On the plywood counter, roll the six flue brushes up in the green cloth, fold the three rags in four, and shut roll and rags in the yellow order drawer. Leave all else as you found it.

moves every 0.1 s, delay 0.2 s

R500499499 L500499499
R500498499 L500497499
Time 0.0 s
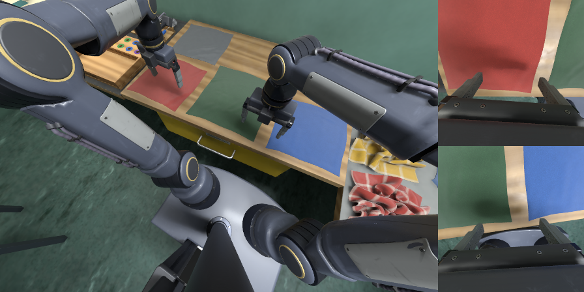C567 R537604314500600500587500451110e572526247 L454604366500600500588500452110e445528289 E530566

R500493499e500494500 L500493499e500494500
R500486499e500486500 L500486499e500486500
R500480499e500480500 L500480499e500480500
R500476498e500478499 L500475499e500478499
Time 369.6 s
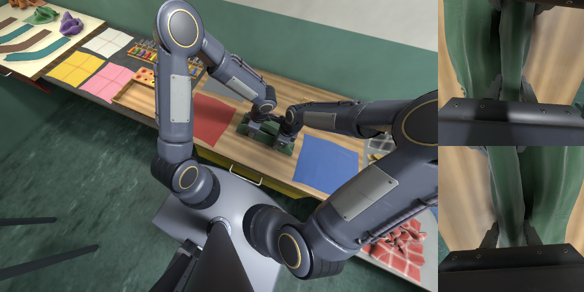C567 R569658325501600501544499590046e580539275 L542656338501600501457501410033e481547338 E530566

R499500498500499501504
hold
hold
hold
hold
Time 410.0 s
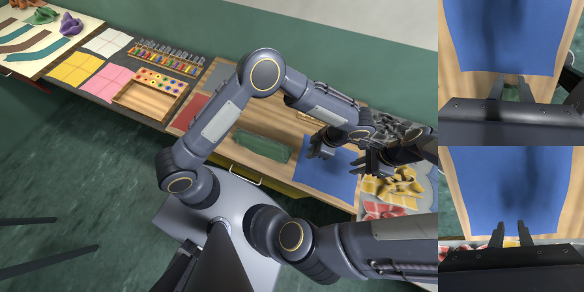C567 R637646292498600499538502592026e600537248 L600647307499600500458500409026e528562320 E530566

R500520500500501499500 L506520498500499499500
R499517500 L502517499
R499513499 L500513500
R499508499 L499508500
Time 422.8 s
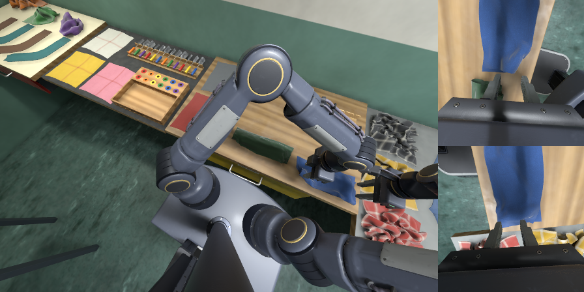C567 R635644272500600503543497590045e596532230 L590645291501600505468505405054e524552314 E530566

R509519506498502501500e515510523 L503520509497493501500
R504518503e511509518 L502519506
R501517502e510508513 L500517503500498499500
R499514500 L500514501
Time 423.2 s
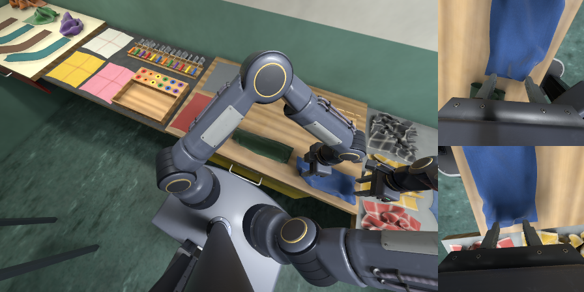C567 R640652275498600499547502588045e602537239 L592653295499600500480500402056e527557316 E530566

R499511500 L499512500
R499507500 L499508500
R499504500 L499505500500499500500
hold
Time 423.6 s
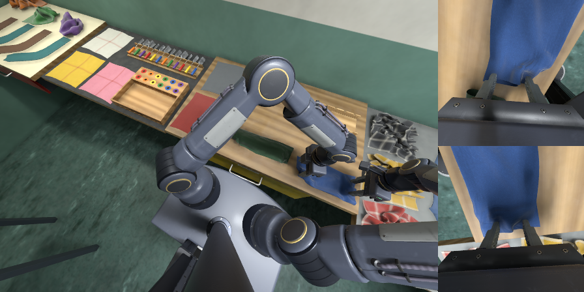C567 R640658275498600500547501588045e605539242 L592658296500600500480500402056e528559317 E530566

R499500499
hold
hold
R500500501500500500516 L496502498501507500526
R501500503 L493502496501513500500
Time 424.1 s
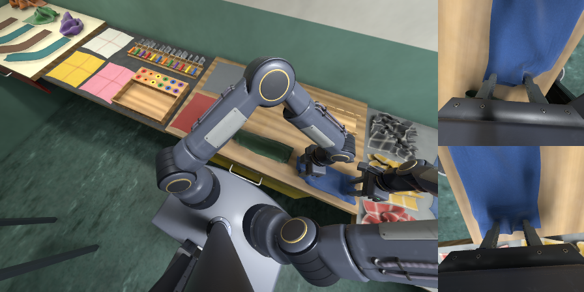C567 R640659275498600500547501588045e605539242 L593659296500600500481500402056e529559317 E530566

R501499504 L491502495500516500500
R501499504 L491502495500515500500e498502506
L493501496500509500500e500503504
hold
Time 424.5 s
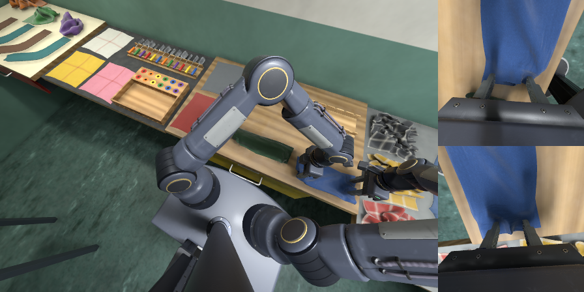C567 R641659277498600500547501588049e606539243 L591659295501600500464500407075e527559318 E530566

L498501499500501501500
hold
hold
hold
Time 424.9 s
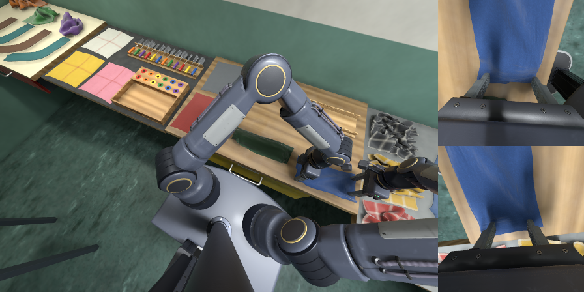C567 R641658277498600500547501588061e606539243 L590659294500600500460500409082e527559319 E530566

R499495500 L498497499
R499489500 L498491499
R499481500 L498482499
R497475501 L496475501
R490471506500499500500 L489470505
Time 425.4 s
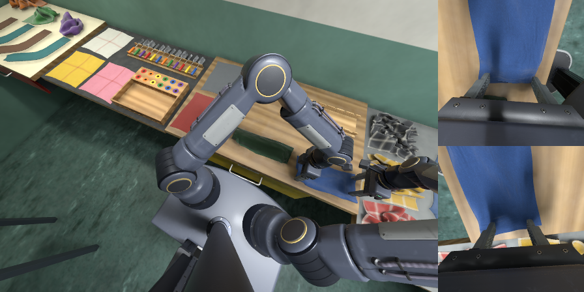C567 R641656277498600500547501588061e603538240 L589657294500600500459500409082e526558318 E530566

R482469513500498500500 L480468511500499500500
R473472521499496500500 L469472517500497500500
R466476526499494500500 L461477521500496500500
R462478529500493500500 L456478524500496500500
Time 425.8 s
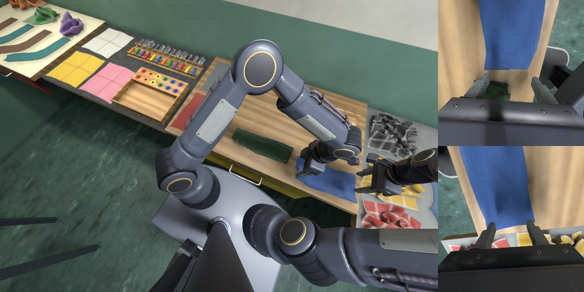C567 R636644281498600500545501589061e597533236 L584644297500600500460500408082e515550321 E530566

R461479529500493500500 L455479524500497500500
R462482529500494500500 L455482523500496500500
R462485530500493500500 L453485524500495501500e452485504
R464489528501493500500 L452489522500493501500e452487501
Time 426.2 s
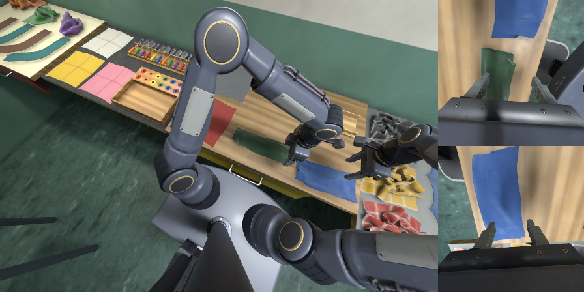C567 R621635293498600499536502593061e593531236 L566636307501600500465500406082e495540323 E530566

R466492526501493500500 L451492522500490501500
R466495525500492500500 L450495521500489500500
R467497525500492500500 L450498520500489500500
R467498525500492501500 L450498520500489501500
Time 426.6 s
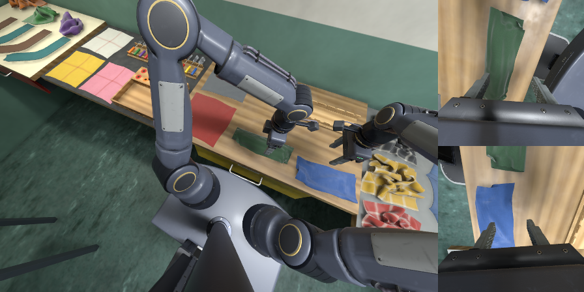C567 R606631304499600499526501597061e592531240 L546631316500600500477500403082e475535321 E530566

R467498525500492501500 L449498521500489501500
R467498525500492500500 L450498520500489500500
R467498524501492500500 L450498520501489500500
R467498525501492500500 L451498520501489501500
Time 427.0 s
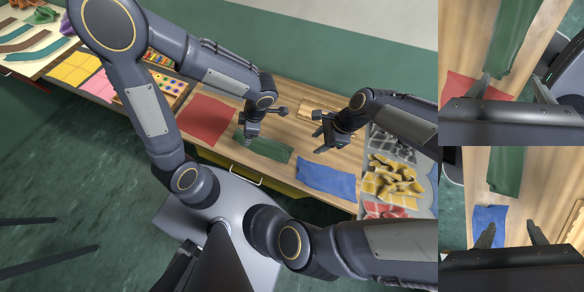C567 R593630315499600498515502599061e591532249 L525631325500600500492500400082e457531311 E530566

R468498524500492500500 L451498520500489501500
R468498525500492500500 L451498520500489501500
R469498524501493500500 L451498519500489500500
R472498522501493500500 L456498518500490500500
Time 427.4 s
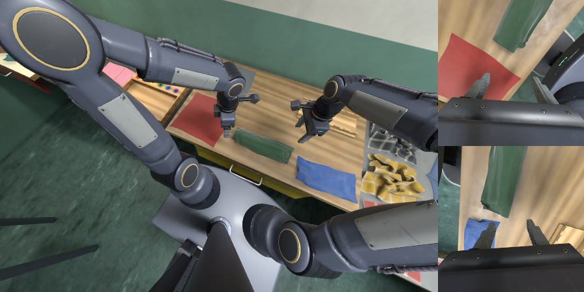C567 R579629325499600498503502600061e588534259 L505630333500600500509500400082e447529297 E530566

R475498520500494500500 L461498516500491501500
R479499516500495501500 L469498513500493501500
R483499512500496501500 L475498510501495501500
R489499507501497500500 L483499506501496500500
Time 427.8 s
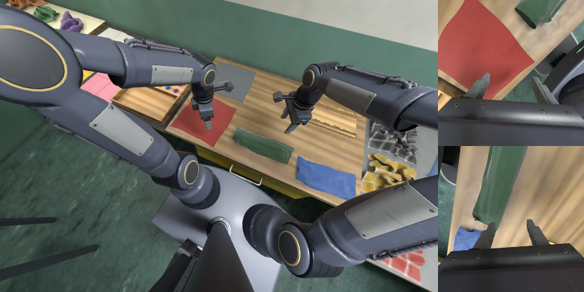C567 R567629335499600498493502600061e584537268 L487630340500600500523500403082e444529289 E530566

R493499504 L489499503
hold
L499499500500500501500
hold
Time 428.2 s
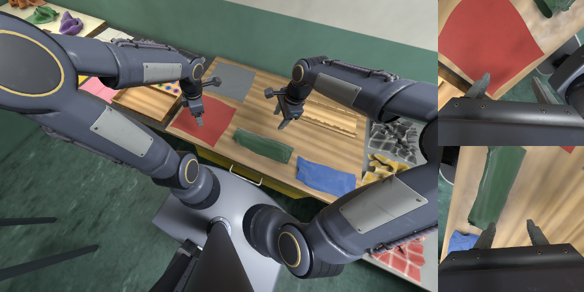C567 R563629338499600499490501599061e583537270 L480629343501600500527500404082e444528287 E530566

hold
R500499499
hold
R501499499 L501500498
hold
L501499498
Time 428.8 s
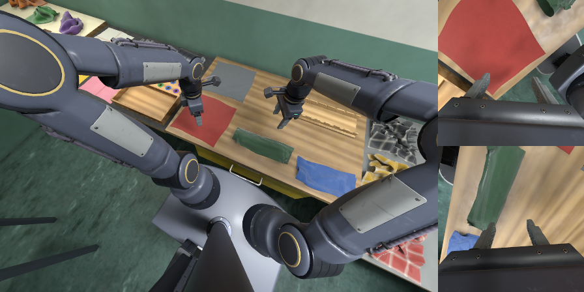C567 R563629338499600499490501599061e583537270 L480629343500600500527500404082e444529288 E530566

hold
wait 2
R501499498 L501499499
B500501500
R502499498 L502500498
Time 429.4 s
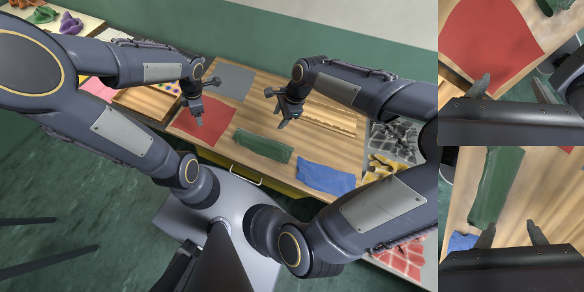C567 R563629338499600499490501599061e583537270 L481629343500600500527500404082e444529288 E530566

R503500498 L503500498 B500503500
R504500497 L504499497 B500504501
R504499497 L504499497 B500505501
R504499496 L504500497 B500505501
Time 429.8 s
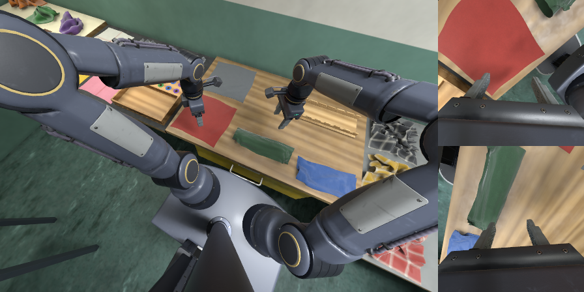C567 R564629337499600499490501599061e583537269 L482629343500600500527500404082e444529288 E530566

R506499495 L506500496 B499506501
R508499495 L507499496 B499507501
R508499495 L508499495 B499507501
R508500495 L509499495 B500508501
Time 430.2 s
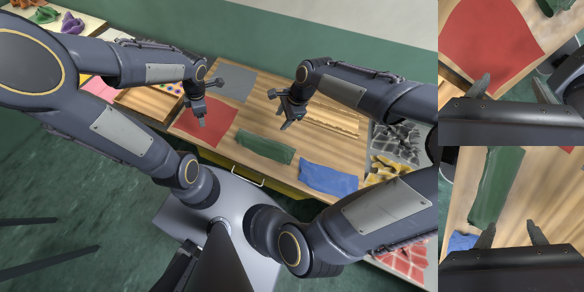C567 R566629336499600499490501599061e584537268 L484629342500600500527500404082e444529289 E530566

R509500495 L510499495 B500509502
R510499494500501500500 L510499495500501500500 B500511502
R511499493 L510500495 B499511502
R511499493 L510500494 B499511501
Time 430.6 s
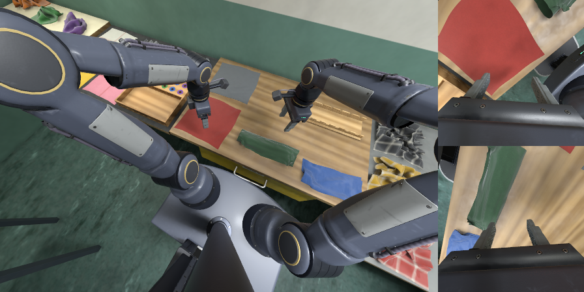C567 R570629334499600499490501599061e586536266 L488629340500600500527500404082e444529290 E530566

R512500492 L512499494 B499512502
R513500492 L513499494 B500513502
R513499492e501497494 L513500494 B499513502
R514499492 L514500493 B499514502
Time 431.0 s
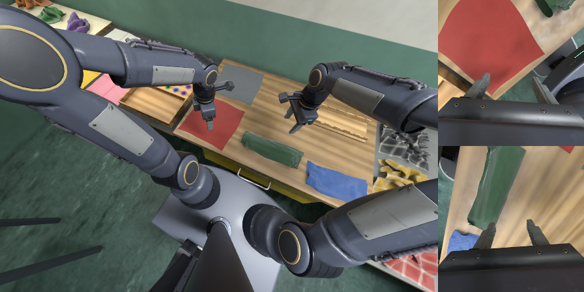C567 R575629332499600499491501600061e588536263 L492629338499600500526500404082e444529293 E530566

R514499491500501500500 L515499492500501500500 B499515502
R515500491 L514499492 B500515503
R515500491 L515499493500501499500 B499515503
R515499491 L516500493 B499516503
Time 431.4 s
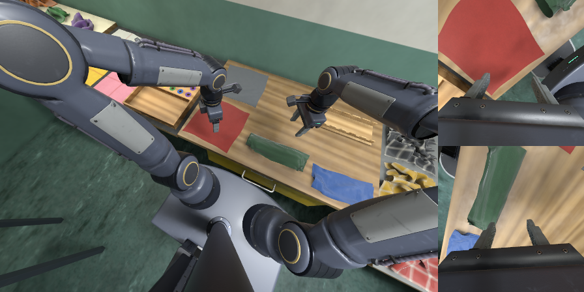C567 R581629329499600499492501600061e589535260 L499629335499600500526500403082e445529296 E530566

R516499490 L517499492 B499517502
R516499490500501500500 L516499492500501500500 B499517502
R516500490 L516500491 B499517502
R517499490 L516500491 B499517503
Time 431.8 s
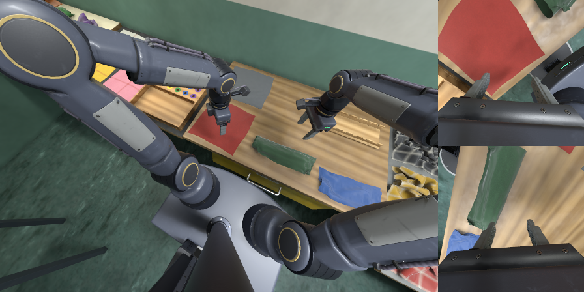C567 R588629325499600499492501600061e591534256 L506629333500600500525500403082e447529300 E530566

R517499490 L517499491 B499517503
R517500489500501500500 L517499491 B499517503
R517500489 L517499491500501500500 B499518503
R517499489 L517500491 B499518503
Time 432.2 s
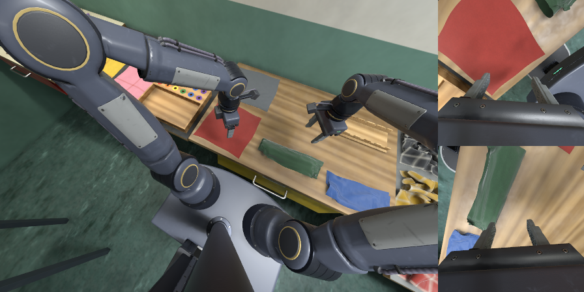C567 R595629321499600499493501600061e592534252 L513629329500600500524500403082e450530305 E530566

R517499489 L517500491 B499518503
R516499489 L517500491 B499518502
R517499489500501500500 L517499491500501500500 B499518502
R517499489 L517499491 B499518503
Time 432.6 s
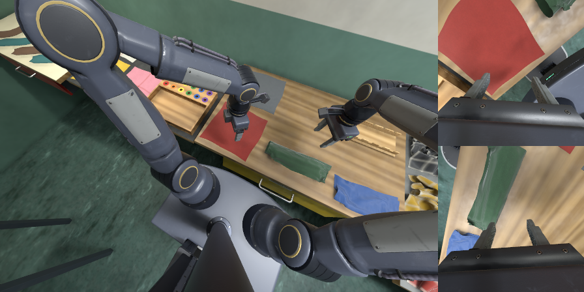C567 R602629317498600499493501600061e594534249 L520630326500600500524500403082e455530310 E530566

R517499490 L517499491 B499518503
R516499490500501499500 L517500491 B499517503
R517500489 L517500491500501499500e512504511 B499517503
R516500489 L517499491 B499517503
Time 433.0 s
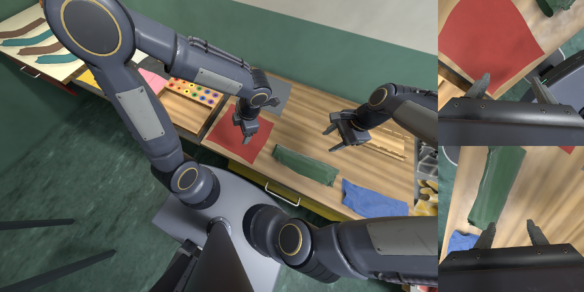C567 R610629313498600499495501600061e595534246 L527629323499600500523500403082e461531314 E530566

R516499490 L516499491 B500517502
R515499490 L515500491 B500517502
R515500490500501500500 L515500492500501500500 B499516503
R514499490 L514499492 B499516503
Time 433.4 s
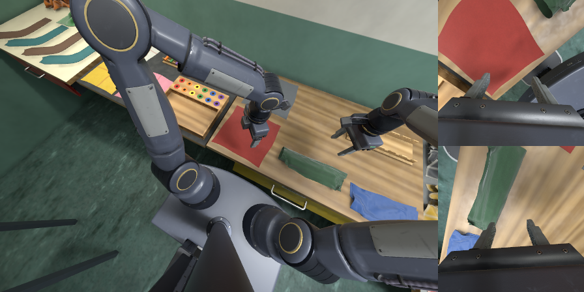C567 R617629309499600499495501600061e596534244 L535629319500600500522500402082e466533318 E530566

R514499490 L514499491 B499516503
R513499491 L513500493 B499515502
R513499492 L514500493 B499514502
R512499492500501500500 L513499493 B499513502
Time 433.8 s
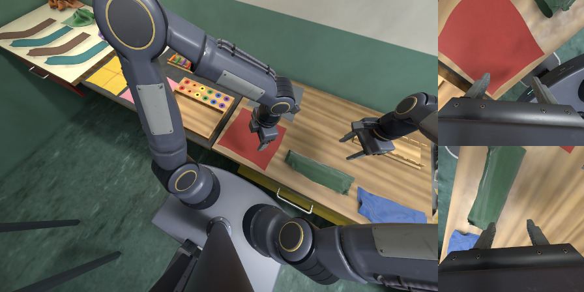C567 R623629305499600499496501600061e596534242 L541629316500600500521500402082e472534319 E530566

R512500492 L512499492501501500500 B499513502
R511500492 L511500493 B499513502
R510499492 L510500494 B500512502
R509499493 L509500495 B500511502
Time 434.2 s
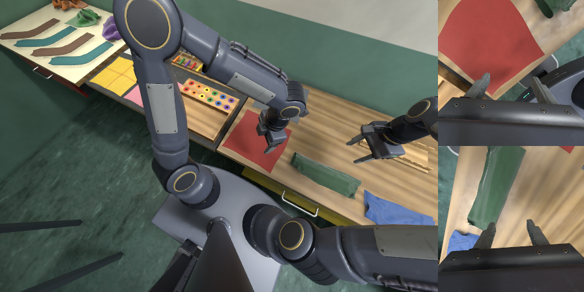C567 R629629302499600499497501600061e597534241 L547629313500600501520501402082e478534320 E530566

R510499493 L509499494 B500510502
R509499494 L509499494 B499510501
R507499494500501500500 L508499494500501499500 B499509501
R506499494 L507500495 B499508501
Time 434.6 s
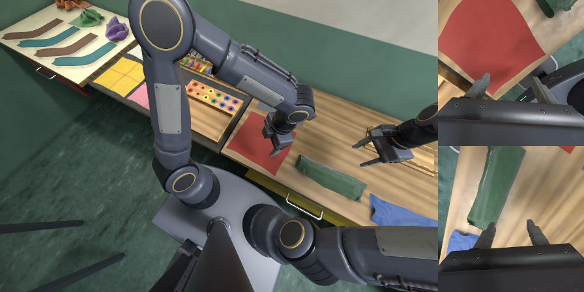C567 R633629299499600499497501600061e598534240 L551629311499600501520501402082e482535321 E530566

R506499495 L506500496 B500507502
R506499496 L505499497 B500507501
R504500497 L504499497 B500506501
R503499496 L504499497 B500505501
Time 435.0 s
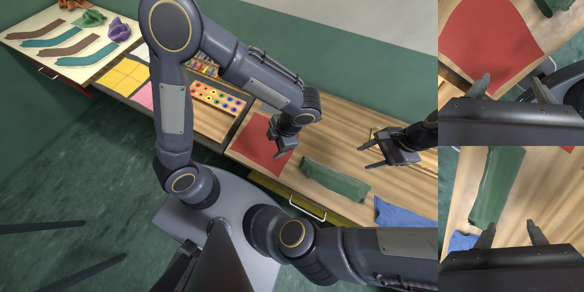C567 R636629297498600499498501600061e599535239 L554629309500600501519501402082e485536321 E530566

R503499497 L503500497 B500504501
R503499498 L502500498 B500503500
R501500498 B499502500
R500499498 L500499499
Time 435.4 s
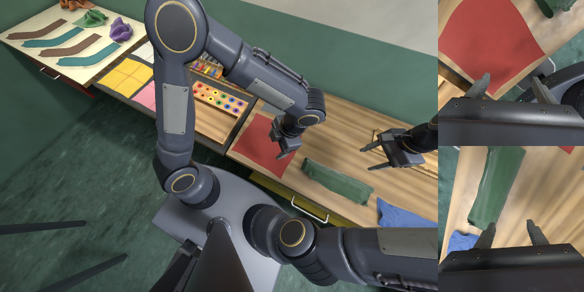C567 R638629296498600499498501600061e599535239 L556629308500600501519501402082e487536321 E530566

hold
L500499499
hold
hold
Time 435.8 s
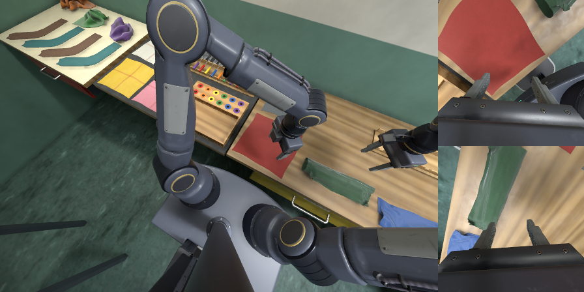C567 R639629296498600499498501600061e600535239 L557629308500600501519501402082e487536321 E530566

R498499500500500500462 L499499499500500500460
R497499502500499500500 L498500499500502500460
R494500504500498500500 L498501500500505500460
R491500507500496500500 L498501500500507500500
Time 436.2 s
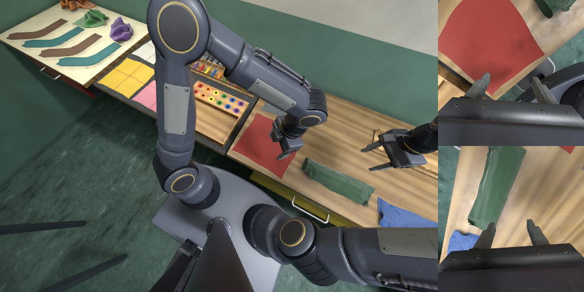C567 R638629296498600499497501600061e600535239 L557629308500600501518501402082e487536321 E530566

R489501509500495500500 L498501499500509500460
R487501512500495499500 L497502499500511500467
R485501514501494499500 L497503499500513500500
R482501517501492500500 L497503499500515500500
